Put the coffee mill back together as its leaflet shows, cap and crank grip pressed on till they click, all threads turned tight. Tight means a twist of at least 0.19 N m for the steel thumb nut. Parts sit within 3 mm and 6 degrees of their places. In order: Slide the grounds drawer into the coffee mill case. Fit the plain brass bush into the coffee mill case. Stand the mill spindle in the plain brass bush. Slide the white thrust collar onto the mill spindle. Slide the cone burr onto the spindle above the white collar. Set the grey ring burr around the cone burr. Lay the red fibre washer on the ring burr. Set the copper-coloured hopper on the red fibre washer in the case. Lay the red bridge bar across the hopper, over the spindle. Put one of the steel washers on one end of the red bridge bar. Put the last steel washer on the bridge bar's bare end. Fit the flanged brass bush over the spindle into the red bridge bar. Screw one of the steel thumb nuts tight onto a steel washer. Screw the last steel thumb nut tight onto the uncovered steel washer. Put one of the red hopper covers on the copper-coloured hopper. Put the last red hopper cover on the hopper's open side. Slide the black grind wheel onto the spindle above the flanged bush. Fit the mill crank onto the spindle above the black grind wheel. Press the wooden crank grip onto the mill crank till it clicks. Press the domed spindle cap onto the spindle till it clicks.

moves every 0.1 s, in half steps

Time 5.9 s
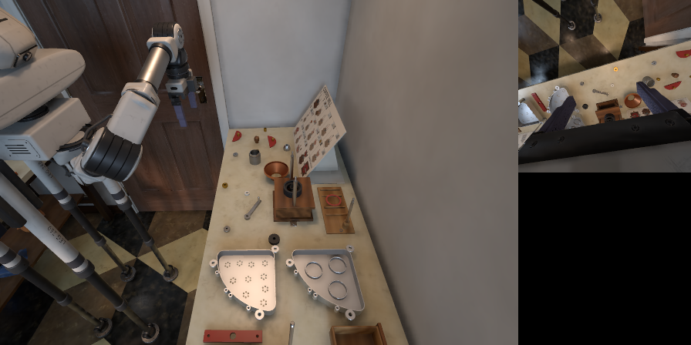C542 R440602434500600501507499600110e424576351

hold
R500494500
R500480500e500482500
R500464500e500464500
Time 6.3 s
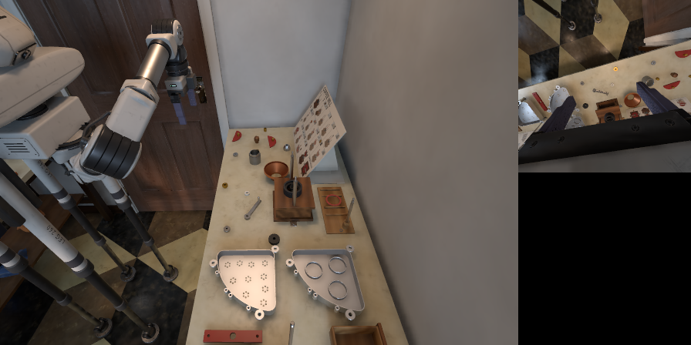C542 R440599434500600501507499600110e424575351

R500452500e500454500
R500450500e499454503
R500456500e500458500
R500464500e501460497
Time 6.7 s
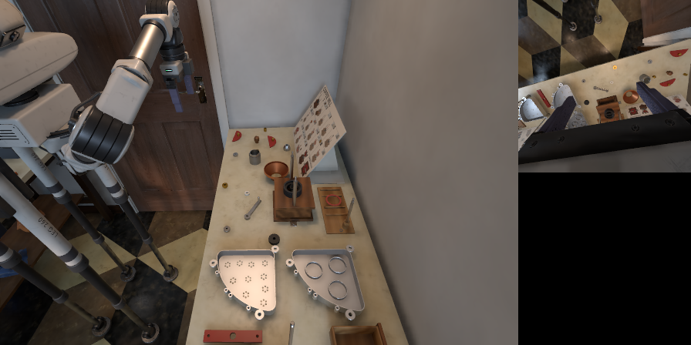C542 R440589434500600501507499600110e424565351

R500476500e500468496
hold
hold
hold
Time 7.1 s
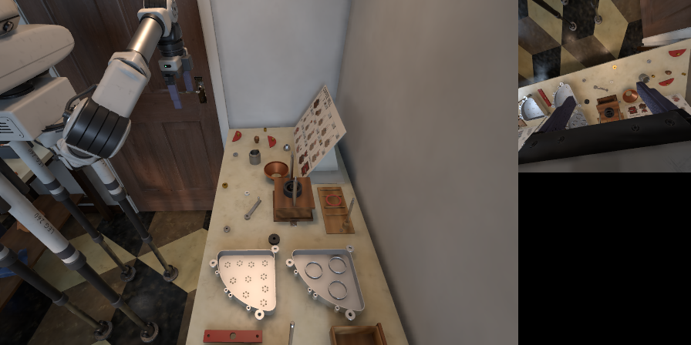C542 R440587434500600501507499600110e424561351

hold
hold
hold
B502497500
B505492501
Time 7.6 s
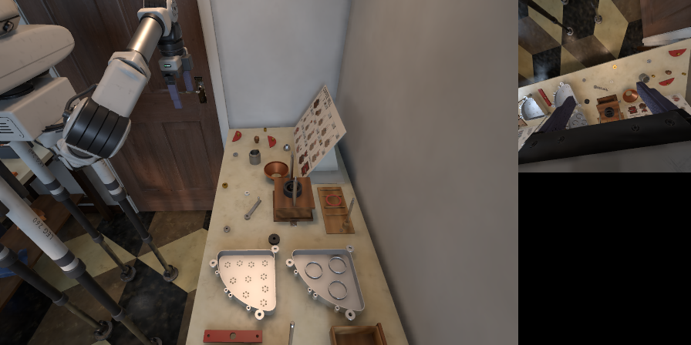C542 R440587434500600501507499600110e424561351

B508487501
B510482501
B512478501
B515474502
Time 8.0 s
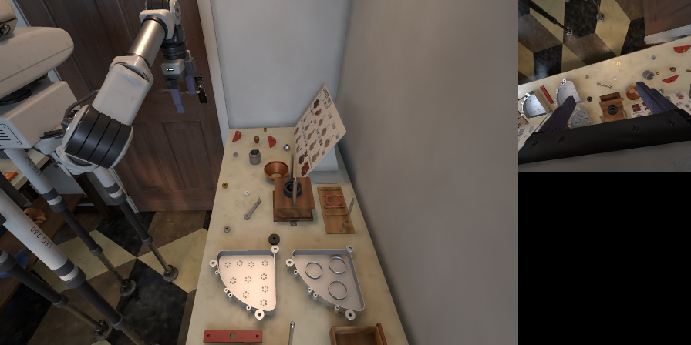C542 R444587426500600501506499600110e428561344

B517470502
B519467502
B520464502
B522462502
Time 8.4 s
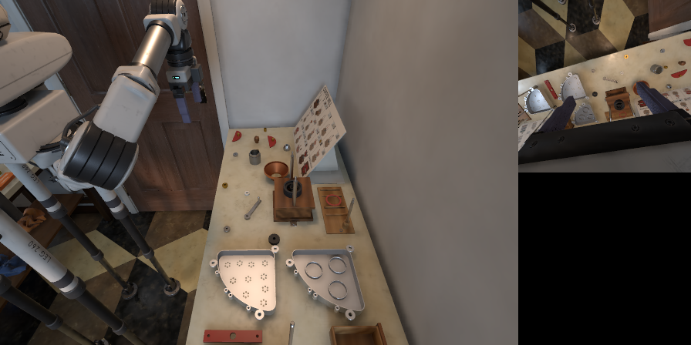C542 R451587411500600501506499600110e435561330

B523460503
B524459503
B525457503
B525456502
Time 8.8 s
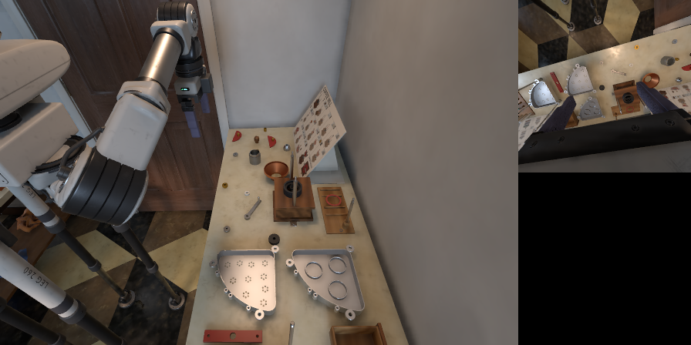C542 R461587393500600501505499600110e445561312

B525456503
B524458503
B524459503
B523460502
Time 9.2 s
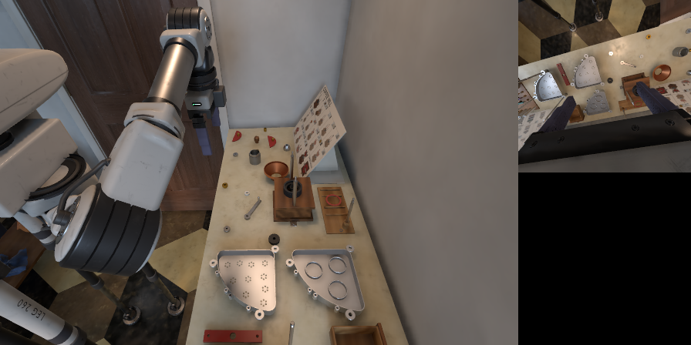C542 R470587376500600501504499600110e455561294

B522462502
B520464502
B519467502
B517471502
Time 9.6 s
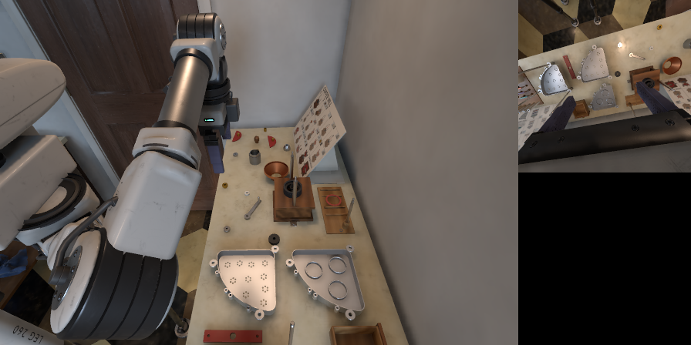C542 R478587361500600501504499600110e464561278

B515475502
B512478502
B510482501
B507487501
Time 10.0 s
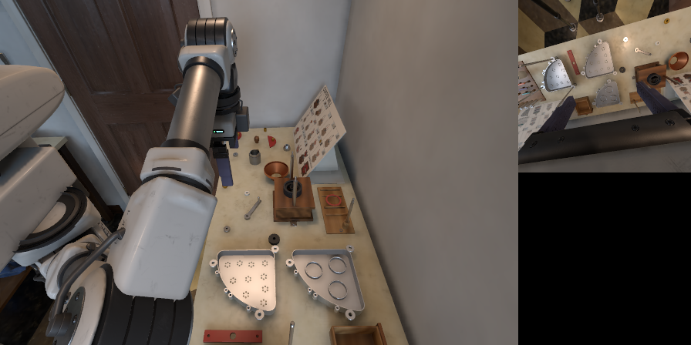C542 R483587352500600501503499600110e469561269

B504492500
hold
hold
hold
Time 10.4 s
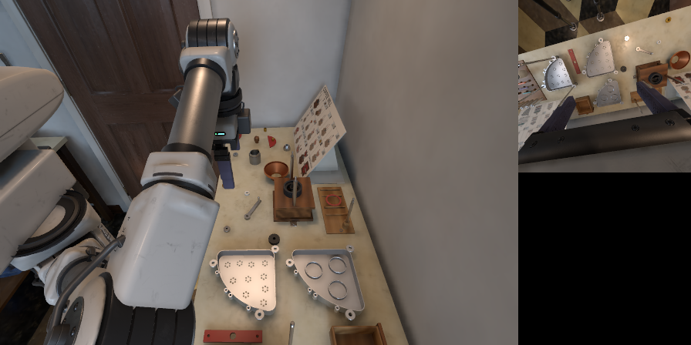C542 R483587351500600501503499600110e470561267

hold
hold
hold
hold
R499514509500496500500
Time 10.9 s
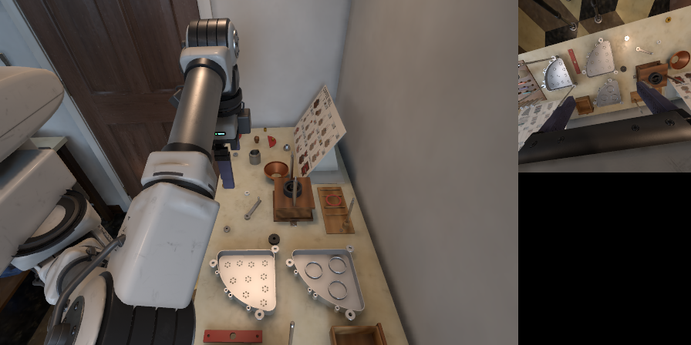C542 R483587351500600501503499600110e470561267

R499532520500490500500
R501558536500482500500
R500578551500474500500
R500590558500472500500
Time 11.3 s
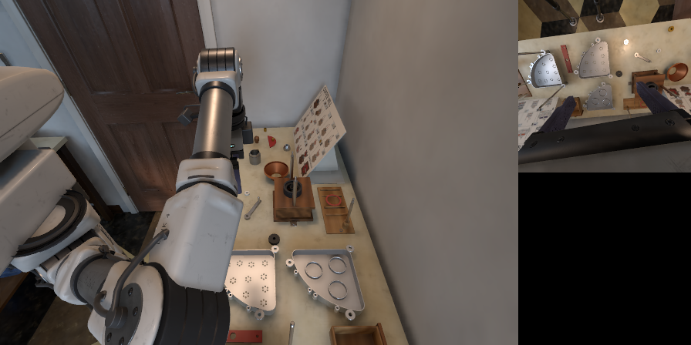C542 R483601360500600500488500599110e477566271

R499594560500470500500
R499594558500470500500e540536545
R499592558500470500500e538536543
R500592558502470499500e537542548
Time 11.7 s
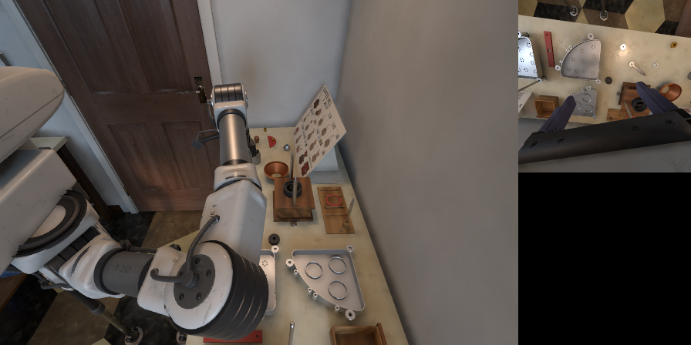C542 R483621372500600500466500594110e486574282

R499594558502470499500e536546550
R499594558500472500500
R499592560500472500500
R499592560500470500500
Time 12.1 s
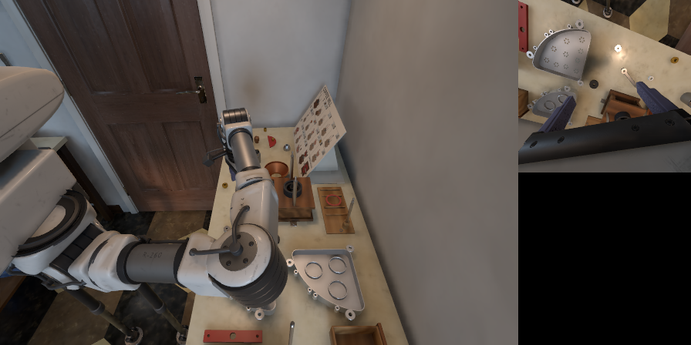C542 R483639384500600500448500586110e493584294

R500592558502470499500
R500592558502472499500
R500592558502472499500
R499592558500470500500
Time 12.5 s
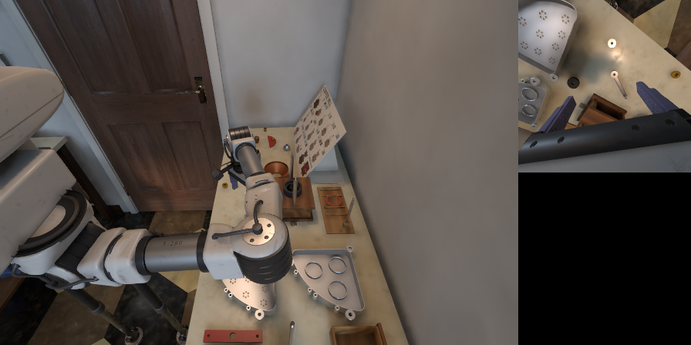C542 R483662398500600500429500570110e498595308

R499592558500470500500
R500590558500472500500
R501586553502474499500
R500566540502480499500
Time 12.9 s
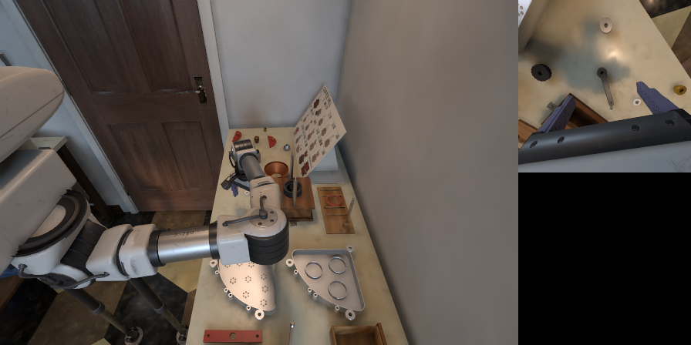C542 R483682410500600500416500554110e498606321

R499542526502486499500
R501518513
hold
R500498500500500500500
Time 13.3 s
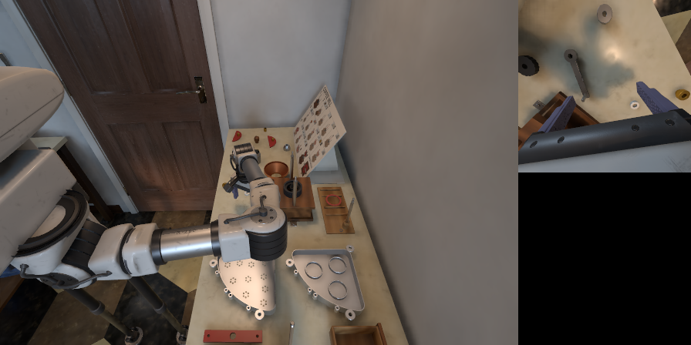C542 R483685412500600500413500550110e498609325

hold
R500498500
R500488500
R501476497500500500460
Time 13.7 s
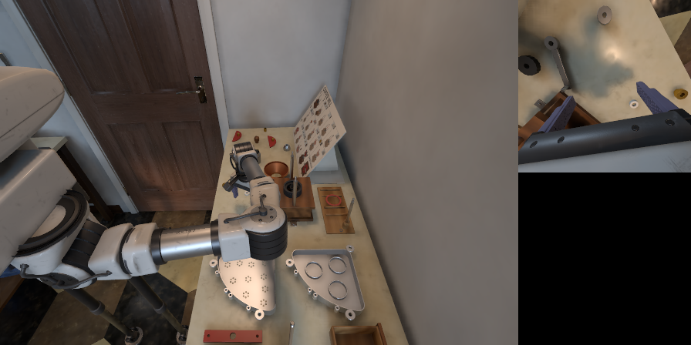C542 R483683412500600500413500550110e498609325

R505456490500500500460
R509444478500500500460
R516460458500500500460
R519494444500498500460
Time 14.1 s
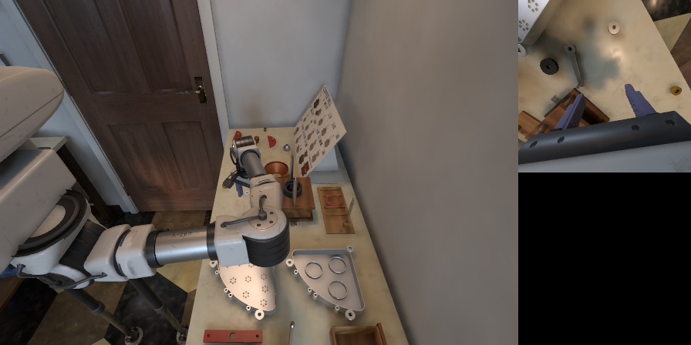C542 R486675405500600500413500550070e498603319

R520530445500500500460
R514552458498500501460
R509548473
R505532485
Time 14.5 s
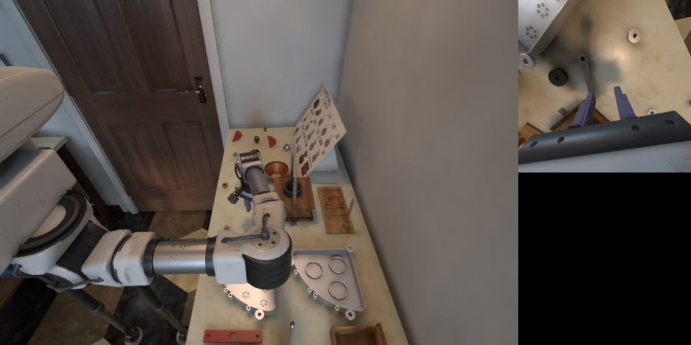C542 R488684397500600499413500549030e499606310

R503516490
hold
R500500500
hold
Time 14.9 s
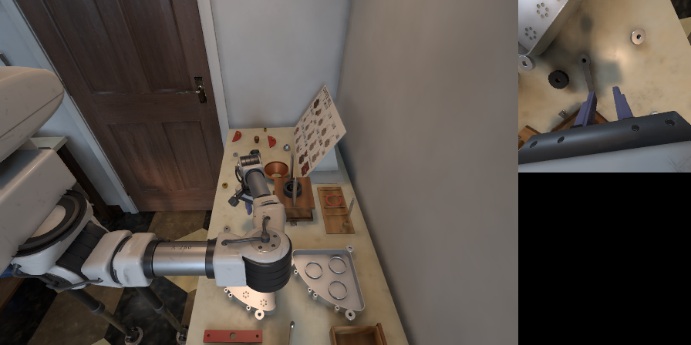C542 R489685397500600499413500549030e498607309

R500498500
R500490496
R503478490500502500500
R506460481502504499500
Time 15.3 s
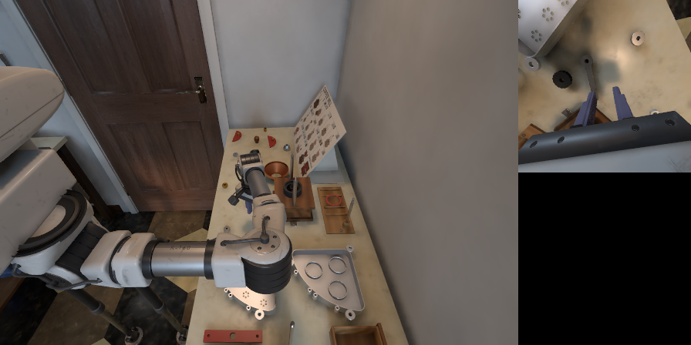C542 R489682395500600500414500550030e498606308

R509446473502506499500
R511440466501508502500
R511442466501508502500e493478458
R508458471
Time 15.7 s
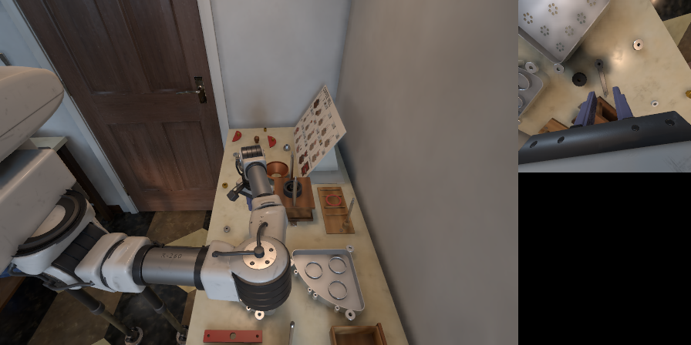C542 R491669388500600501416499555030e497600299

R504474481500502500500
hold
R502496499
hold
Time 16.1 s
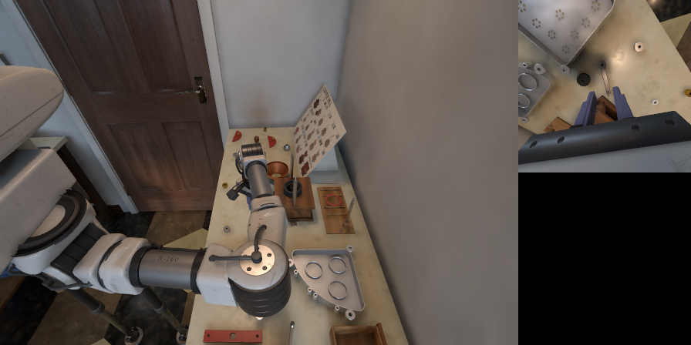C542 R492667386500600501417500555030e496598297

R500500500
hold
Re497468503
Re493436509
Re489424517
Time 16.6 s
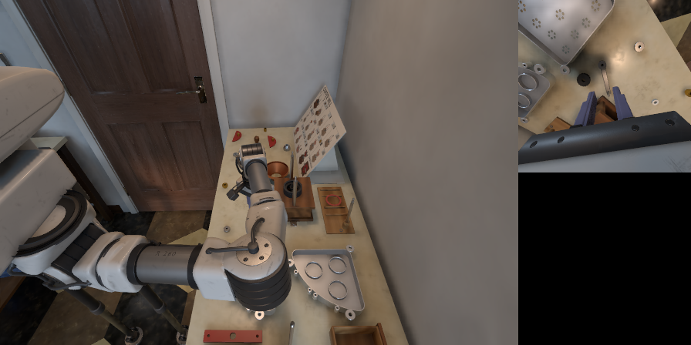C542 R491667386500600501417500555030e496592298

Re486426520
Re484428519
Re481430524
Re479434525
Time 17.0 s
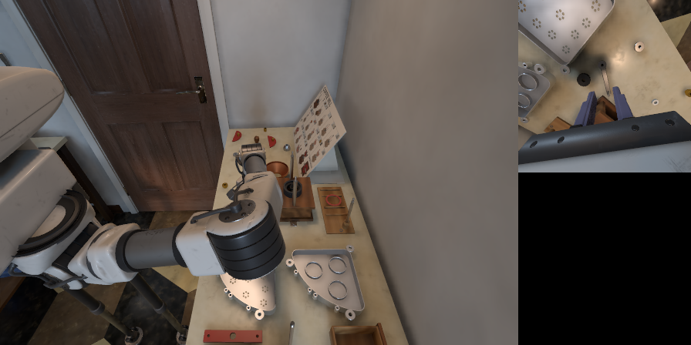C542 R491667387500600501417500555030e492576302

Re483450522
hold
hold
hold
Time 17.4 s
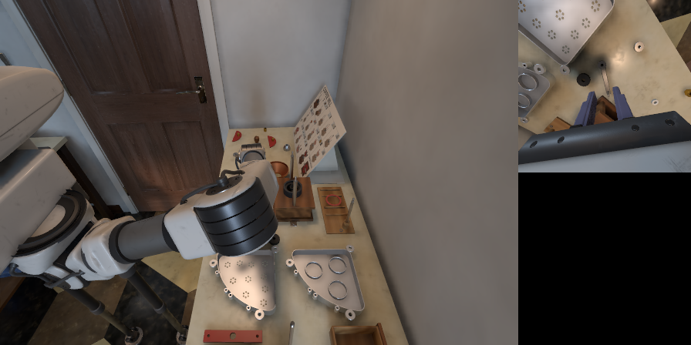C542 R491667387500600501417500555030e490569305

R500512500500502500500e507520497
R500528500e517546494
R500554500498502501500e526574496
R502572499498502501500e526578501
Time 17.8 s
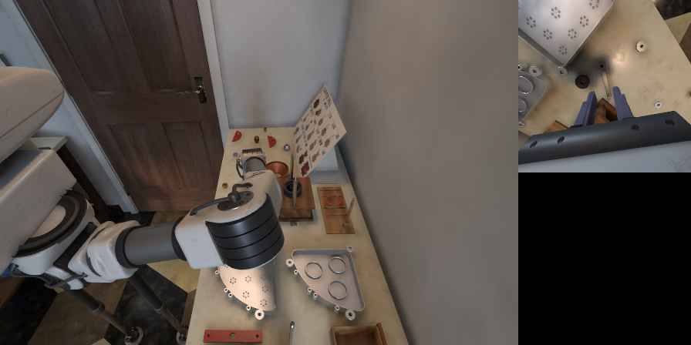C542 R492673386500600500417500556030e493578304

R500572500500502500500
R498560501500502500500
R498550501
R500546500
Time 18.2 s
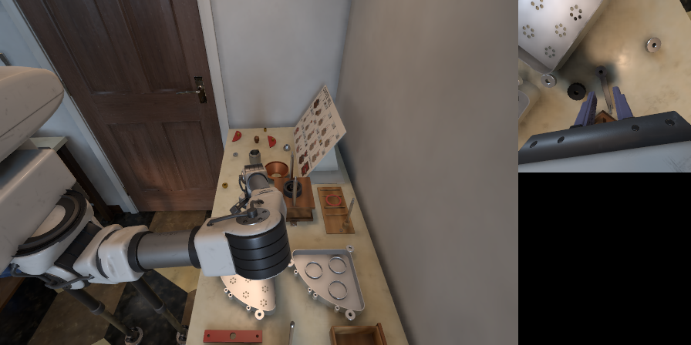C542 R491687387499600499418500557030e496589306

R500544500
R500542500
R500536500
R500528500
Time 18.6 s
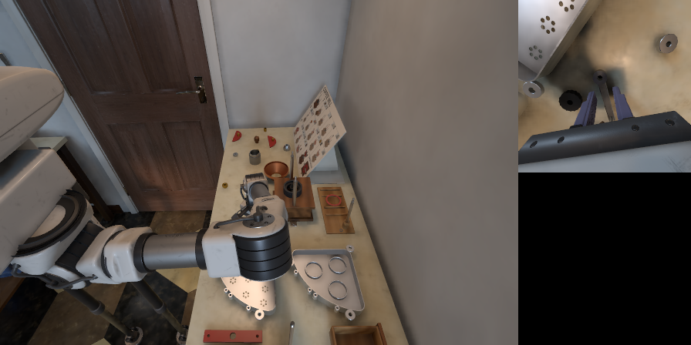C542 R492696387499600500418500557030e498594308

hold
R499504498
R500500500500500500470
R500500500
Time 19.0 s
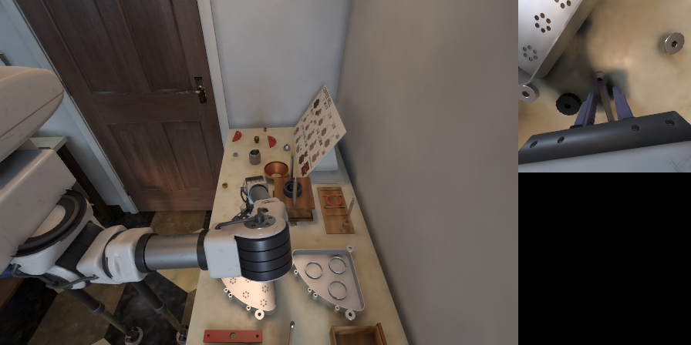C542 R492698386499600500418500557030e498595308

hold
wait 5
R500500500500500500517
hold
hold
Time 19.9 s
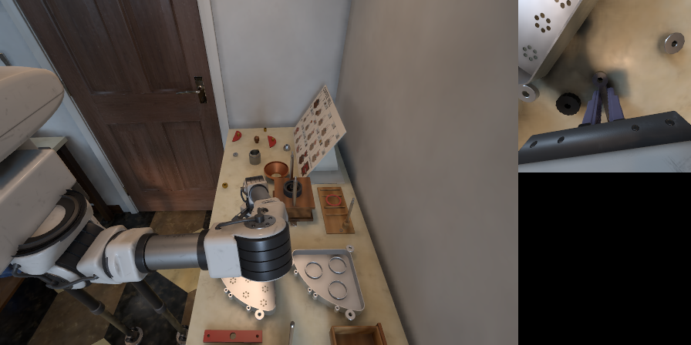C542 R492698386499600500418500557013e498595308

hold
hold
hold
hold
hold
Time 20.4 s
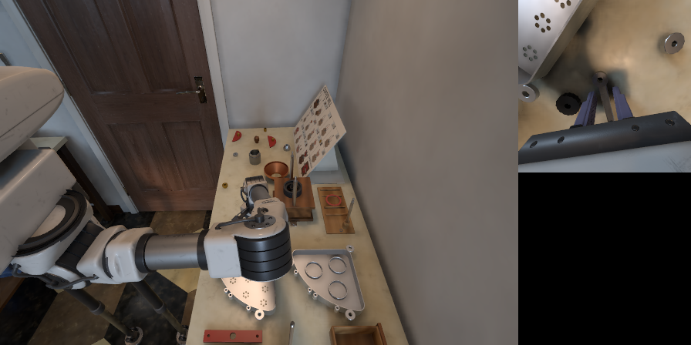C542 R492698386499600500418500557030e498595308

R500484500500500500514
R502462499
R505432496
R510412488500502500500
